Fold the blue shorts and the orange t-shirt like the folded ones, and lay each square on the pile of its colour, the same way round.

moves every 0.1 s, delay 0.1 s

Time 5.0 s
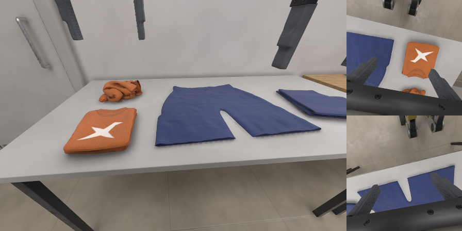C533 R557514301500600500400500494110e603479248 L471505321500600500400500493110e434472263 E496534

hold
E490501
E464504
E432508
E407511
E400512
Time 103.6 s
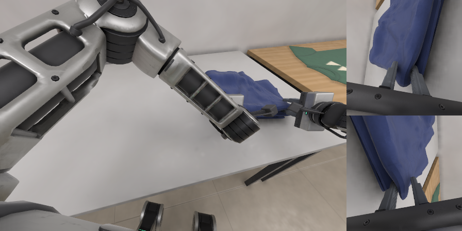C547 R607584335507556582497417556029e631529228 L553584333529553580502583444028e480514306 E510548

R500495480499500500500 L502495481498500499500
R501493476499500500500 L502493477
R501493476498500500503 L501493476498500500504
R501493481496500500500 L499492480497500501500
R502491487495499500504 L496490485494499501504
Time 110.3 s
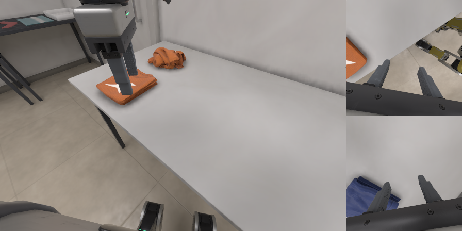C547 R611540313500600500504500600059e623507246 L479540307501600500504500400060e409503299 E510548

B500500582
B500500582
B500500582
B500500582
B500500582
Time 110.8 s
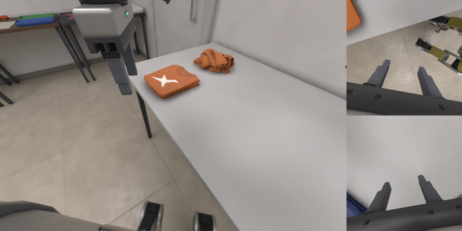C547 R611540313500600500504500600059e622507250 L479540307501600500504500400060e406503296 E510548

B500500580
B500500578
B500500575
B500500572
B500500569
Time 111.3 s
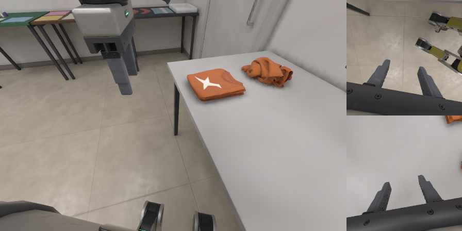C547 R611540313500600500504500600059e622507249 L479540307501600500504500400060e407503296 E510548

B500500565
B500500560
R501500499 B500500555
L501500500 B500500550
B500500545
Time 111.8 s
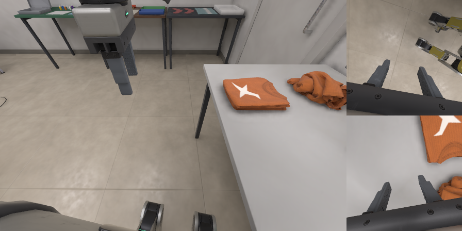C547 R611540313500600500504500600059e622507248 L479540307501600500504500400060e408503297 E510548

B500500539
B500500532
B500500525
B500500519
R501500499 B500500513
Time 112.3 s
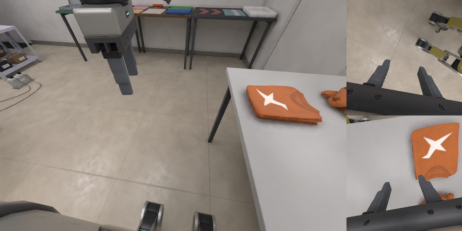C547 R611540313500600500504500600059e623507246 L479540307501600500504500400060e409503299 E510548

L501500500 B500500506
B505500501
B516500500
B530500500
B543500500
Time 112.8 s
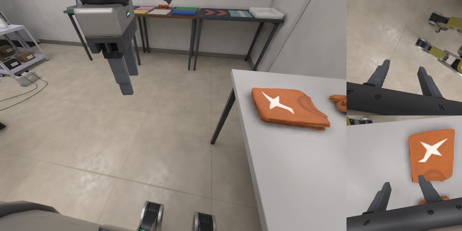C547 R611540313500600500504500600059e624507248 L479540307501600500504500400060e410503302 E510548

B552500500
B557500500
B558500500
R500500500 B556500500
B550500500
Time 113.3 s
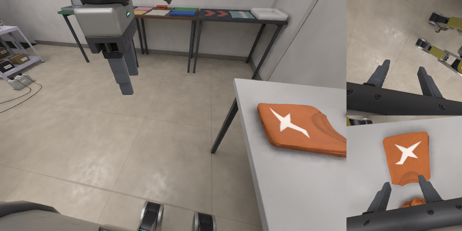C547 R611540313500600500504500600059e624507248 L479540307501600500504500400060e410503302 E510548

B540500500
B528500500
B514500500
B503500499
B498500494
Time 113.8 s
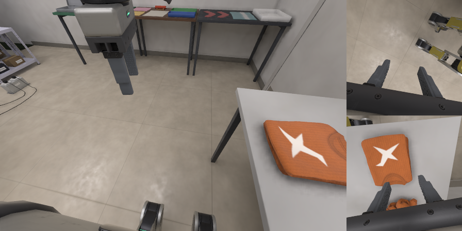C547 R611540313500600500504500600059e623507245 L479540307500600500504500400060e409503299 E510548

B499500487
B500500479
R501500500 B500500473
B500500467
B501500461
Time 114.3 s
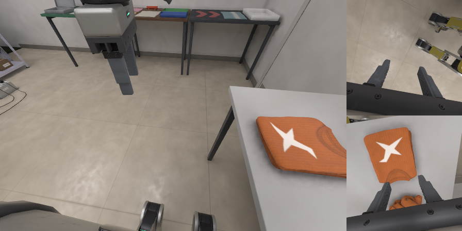C547 R611540313500600500504500600059e624507243 L479540307501600500504500400060e411503300 E510548

B501500455
L501500500 B500500450
R500500499 B500500444
B500500439
R501501500 B500500435
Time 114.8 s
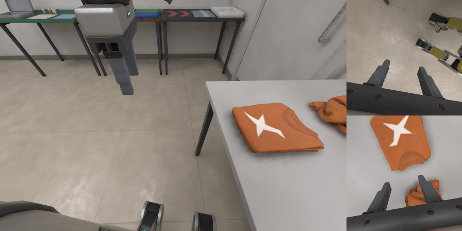C547 R611540313500600500504500600059e624507242 L479540307500600500504500400060e412503302 E510548

B500500432
L500500500 B500500428
B500500425
B500500422
R500499499 B500500420
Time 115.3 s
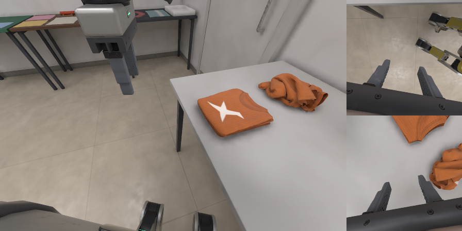C547 R611540313500600500504500600059e624507241 L479540307500600500504500400060e412503302 E510548

B500500419
B500500418
B500500418
L501500500 B500500418
B500500418
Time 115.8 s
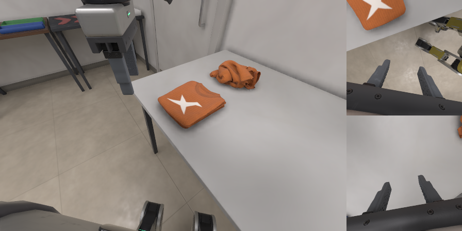C547 R611540312500600500504500600059e623507245 L479540307500600500504500400060e410503299 E510548

L500500500 B500500419
B500500421
B500500424
B500500427
B500500430
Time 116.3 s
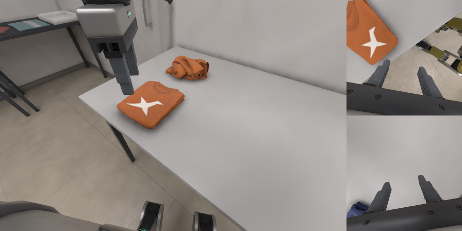C547 R611540312500600500504500600059e624507241 L479540307500600500504500400060e412503302 E510548

B500500433
B500500438
B500500442
R499500501 B500500447
B500500453
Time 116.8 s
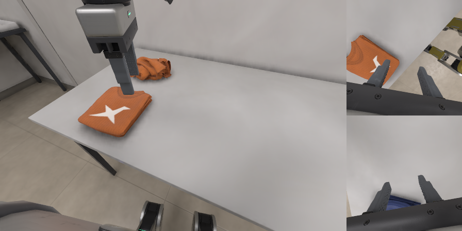C547 R611540312500600500504500600059e623508245 L479540307500600500504500400060e410503299 E510548

L499500500 B500500459
B500500464
B500500470
B500500477
B500500484
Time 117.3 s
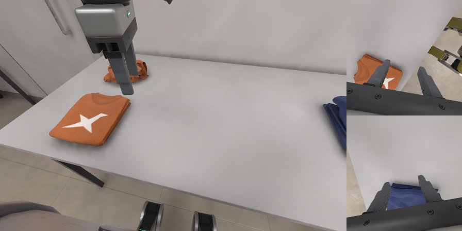C547 R611540313500600500504500600059e623507245 L479540307500600500504500400060e409503299 E510548

R499500501 L499500500 B500500490
hold
hold
hold
E509495
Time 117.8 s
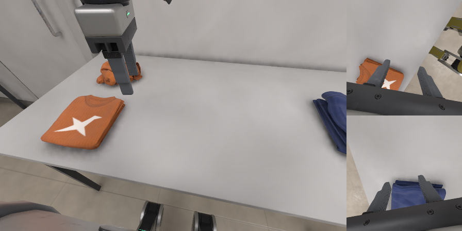C547 R611540313500600500504500600059e623507245 L479540307500600500504500400060e409503299 E510548

E528486
E546477
E548476
hold
hold
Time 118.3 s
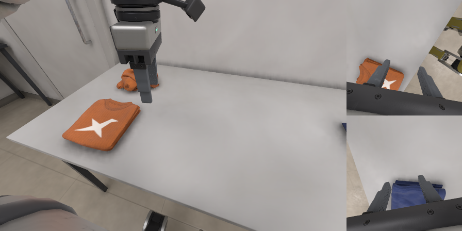C543 R623542294500600500519500598059e624509226 L491542309500600500489500401060e421505311 E519544

hold
hold
hold
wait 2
L499500503500502500500
L498501507501504500500
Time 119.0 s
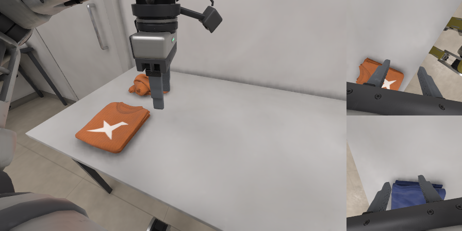C541 R626542288500600500525500597059e624510219 L496542309500600500483500401060e426505315 E522542

L496501512501507501500
L493501518501510502500
L491501524502514501500e493504499
L489502528503516501503e491500496
R500500499 L488502530503517502500e492500496
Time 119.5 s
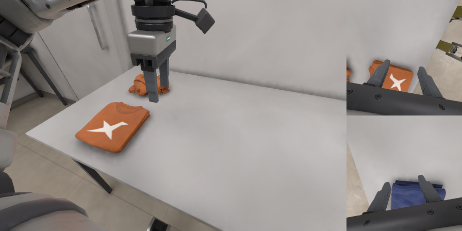C541 R626542288500600500525500597059e624510219 L493543317499600502468502405060e424507315 E522542

L489502531503518502500
L489502531503518502500
L489502531503518502500
L488502531503518502500
L488502530503518502503
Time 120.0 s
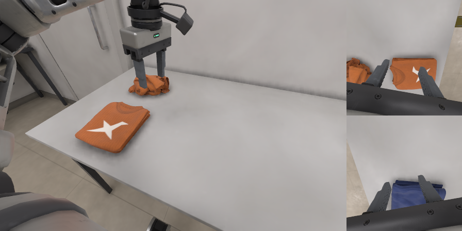C541 R626542287500600500525500597059e624510219 L486544336497600508435505424063e420510315 E522542

L489502530504518502500
L489502531504518502500
L488502531503518502500
L489502531503518502500
L489502530503518502500
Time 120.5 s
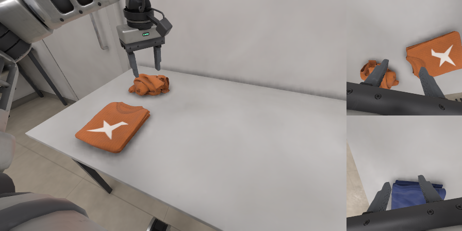C541 R626542287500600500525500597059e624510219 L480545351498599514415506447066e419513315 E522542

L489502530503518502503
L489502531503518502500
L489502531503518502500e502499501
L489502530503518502500
L489502529503517501500
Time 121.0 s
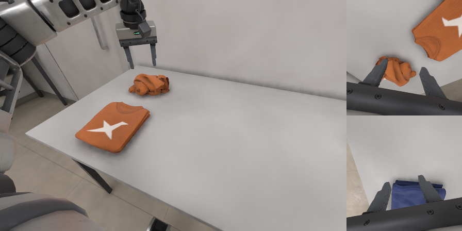C541 R626542287500600500525500597059e624510219 L473546370500598520402504483069e420514316 E522542

L490502525503515501500
L492501521503512501500
L495500514502508501500
L498500508501505501500
L499500504
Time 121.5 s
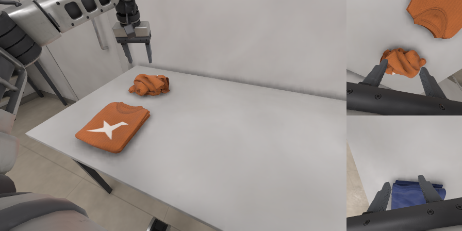C541 R626542287500600500525500597059e624510219 L469547381504597524400503505069e421515317 E522542

hold
hold
hold
R500500501 L499500499 B504500499
B516500499
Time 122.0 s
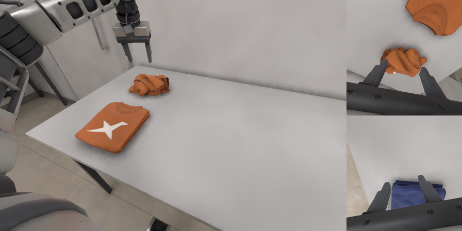C541 R626542287500600500525500597059e624510219 L469547382504597524400502506069e421515317 E522542

B530500500
B537500500
B531500500
B516500500
hold
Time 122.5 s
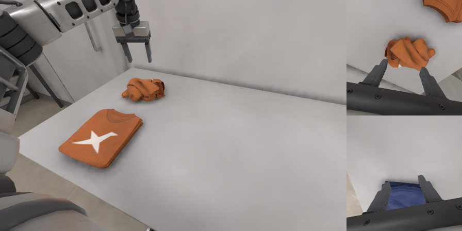C542 R626542287500600500525500597059e623510217 L468548382503597524400502506069e421515315 E522542

hold
L500500500
hold
hold
hold
L501500501500498500500
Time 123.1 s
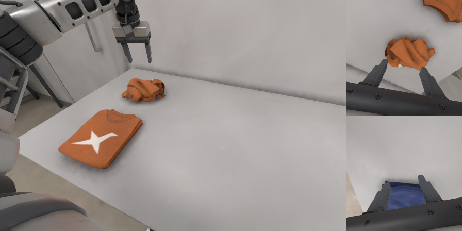C541 R626542288500600500525500597059e624510219 L469547382504597524400502506069e421515317 E522542

L503500502499495500503
L504502503499491500500
L506503504498488499500
L507505505498485499500
L507508506498483499500
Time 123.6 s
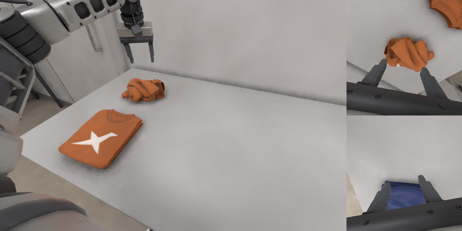C541 R626542288500600500525500597059e624510219 L471548384501598522400503491072e425515318 E522542

L506510506498483499500
L505512506498483499503
L504515505497483500500
L504517505497483500500
L504518505498483499500
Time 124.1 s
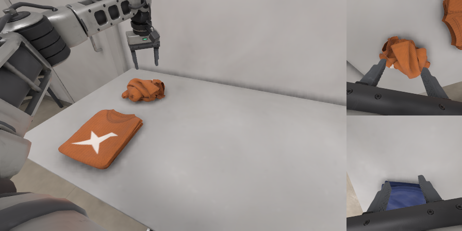C541 R626542288500600500525500597059e624510219 L474556387495599516410502455075e435517322 E522542

L503520505498483499503
L503522505498483499500
L503524505498483499500
L502525504498483499500
L502526504498484500500
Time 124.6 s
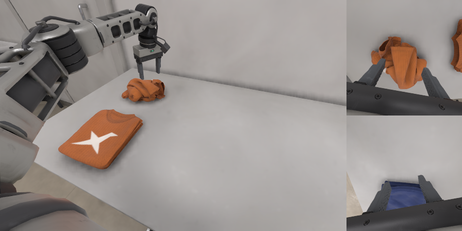C541 R626542288500600500525500597059e624510219 L476569389492599509430501429078e441522324 E522542

L501528504498488500500
L501529503499492500500
L500524502
L499517502
L499509501
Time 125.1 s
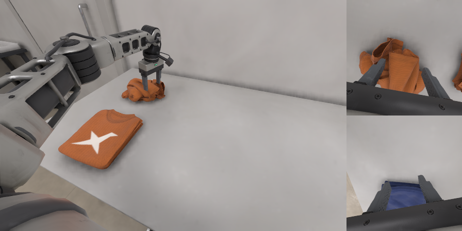C541 R626542288500600500525500597059e624510219 L476582391491599506440500420078e445529325 E522542

hold
hold
hold
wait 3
L501505500
L501510500
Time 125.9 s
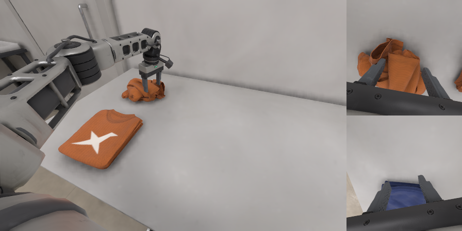C541 R626542288500600500525500597059e624510219 L476583391491599506440500420078e445529325 E522542

L502512500
L502512500500500499500
L501511500
L501510500
L501508500
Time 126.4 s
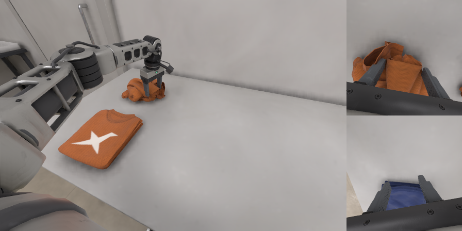C541 R626542288500600500525500597059e624510219 L477590391492599506440500420078e445532325 E522542

L501506500500500500497
L500504500
hold
hold
L500500500500500500490
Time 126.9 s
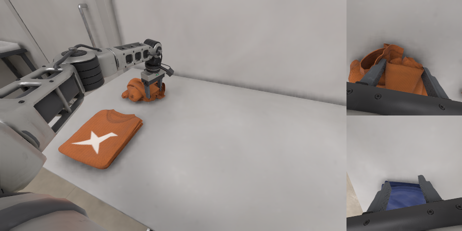C541 R626542288500600500525500597059e624510219 L477592391492599506440500420075e446533325 E522542

hold
hold
hold
L500500500500500500490
L500500500500500500490
hold
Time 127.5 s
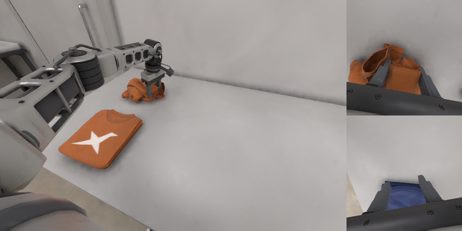C541 R626542288500600500525500597059e624510219 L477592391492599506440500420055e446533325 E522542

hold
L500500500500500500490
L500500500500500500490
hold
hold
L500500500500500500490
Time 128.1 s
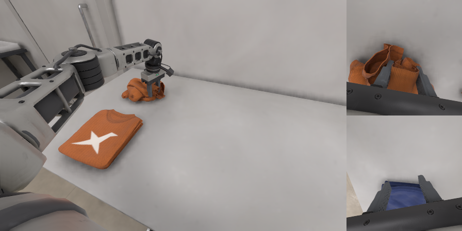C541 R626542288500600500525500597059e624510219 L477592391492599506440500420045e446533325 E522542

L500500500500500500490
L500500500500500500503
hold
L500500500500500500490
hold
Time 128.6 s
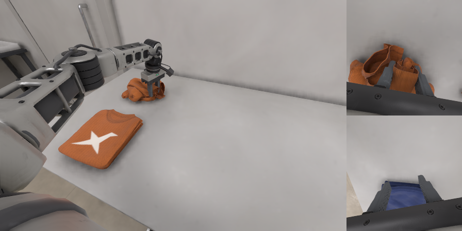C541 R626542288500600500525500597059e624510219 L477592391492599506440500420038e446533325 E522542

hold
hold
L500501500500500500490
hold
hold
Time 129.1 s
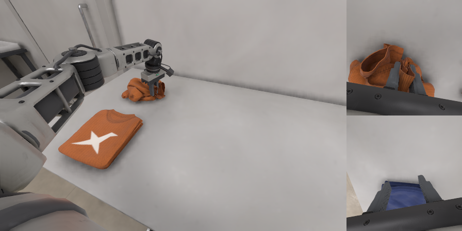C541 R626542288500600500525500597059e624510219 L477592391492599506440500420018e446533325 E522542

hold
L500500500500500500491
hold
L500500500500500500495
L500500500500500500495
hold
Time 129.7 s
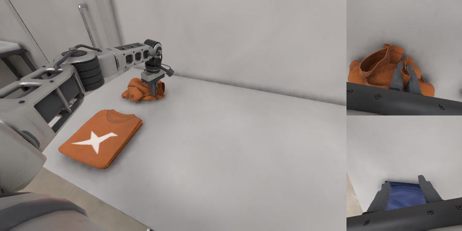C541 R626542288500600500525500597059e624510219 L477592391492599506440500420007e446533325 E522542

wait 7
L500497499500500499500
L501493499500499498500
L501487498500499497500
L502482496501499495500
L503475495501499493500
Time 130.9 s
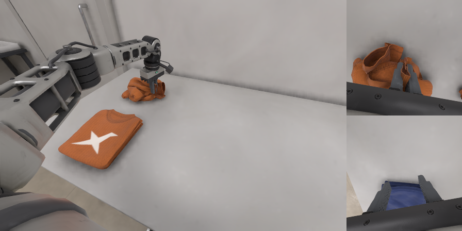C541 R626542288500600500525500597059e624510219 L477587390497600507441504419007e441531324 E522542

L504469494501498491500
L505463493501498489500
L506459491501498487500
L507458490501496486500
L508460490500494486500
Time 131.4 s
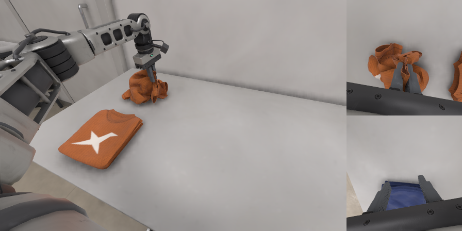C541 R626542288500600500525500597059e624510219 L480566386518598509448518417007e430525322 E522542

L509463489497491488500
L510466489494489490500
L511468490493487490500
L511471490493487490500
L511472490494487490500e495491496
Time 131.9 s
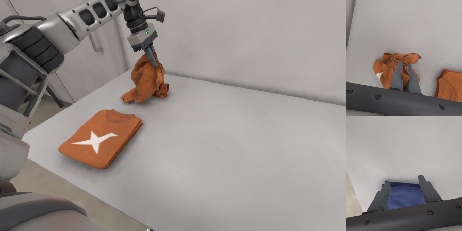C541 R626542288500600500525500597059e624510219 L485549380535593506468518407007e427521320 E522542

L512473489494487490500e494491496
L512474489493487490500
L513476489493487490500
L514476489493487490500
L514476489493487490500
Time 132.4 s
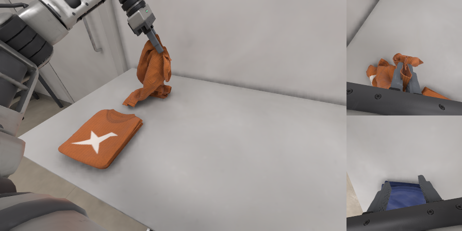C541 R626542288500600500525500597059e624510219 L492534374551586506495510401007e425517319 E522542

L514475488494486490500
L514474488494486490500
L515473487493487490500
L516472486493487490500
L517470485495488490500
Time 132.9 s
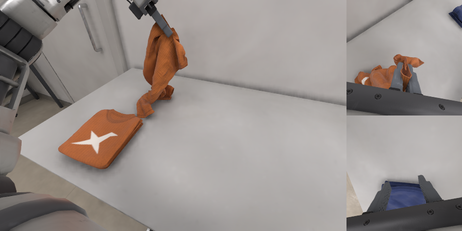C541 R626542288500600500525500597059e624510219 L500520367564576510521496402007e422515317 E522542

L517468485497489490500
L519466484500492491500
L521464482504495491500
L523462480506497492500
L523460479507497492500
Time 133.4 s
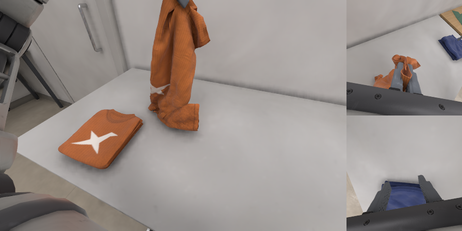C541 R626542288500600500525500597059e624510219 L511501358575563521534491406007e421511315 E522542

L525459478507497492500e506481495
L525458477507496491500
L526458476507496491500
L525459477507497492500
L524460477506497492500
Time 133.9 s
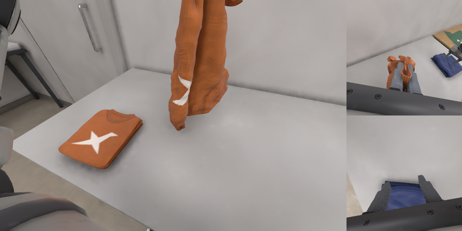C541 R626542288500600500525500597059e624510219 L526476344582546534539498408007e428498313 E522542

L523460476505496491500
L523460476505497491500
L522462476505497492500
L520464477504497492500
L518467478504498492500
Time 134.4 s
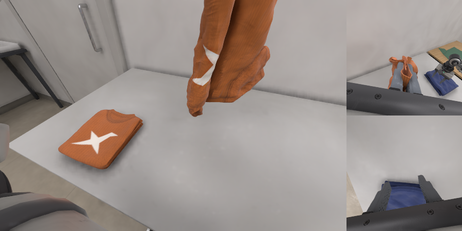C541 R626542288500600500525500597059e624510219 L538455331586529542544500410007e437487308 E522542

L515471480504498493500
L513476483503498495500
L511481487502498496500
L508485490502499496500
L505490493
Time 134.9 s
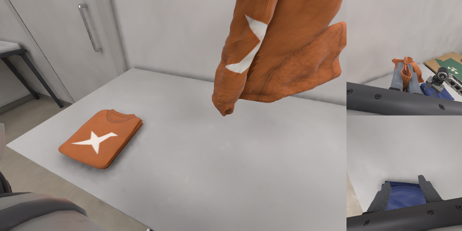C541 R626542288500600500525500597059e624510219 L545443322587520546547500412007e443481304 E522542

L502494497500499498500
L501498499500499499500
L501500499
hold
hold
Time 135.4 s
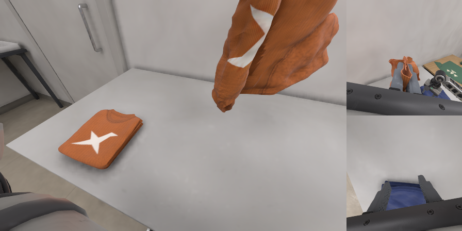C541 R626542288500600500525500597059e624510219 L546441321587517547547499412007e445479303 E522542

E500498
E489483
E469454
E447423
E433401
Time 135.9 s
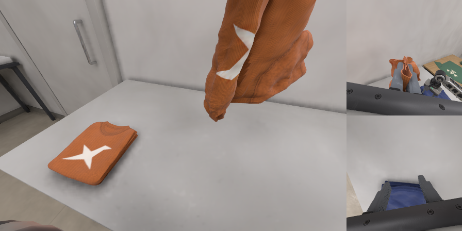C532 R619546299500600500514500599059e624513231 L536445324581517556557499418007e437483295 E516533

E431399
E444419
E466451
hold
hold
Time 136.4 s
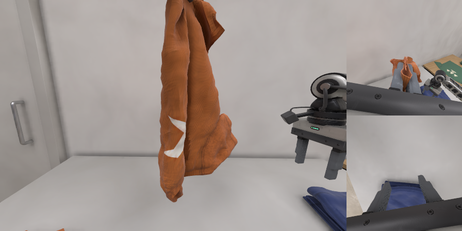C510 R595555327500600500487500599059e619523263 L509454329564517575576499436007e421492275 E501511

hold
hold
hold
hold
hold
